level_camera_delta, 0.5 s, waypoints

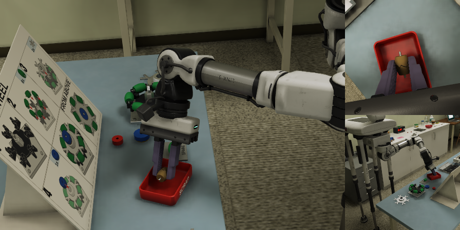R -66 768 911, -18 90 -39, -90 1 44, 21. Base. Camera 810, -4 57 82, 100 6 0

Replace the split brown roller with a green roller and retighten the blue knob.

R502520500500500500514 B500500500
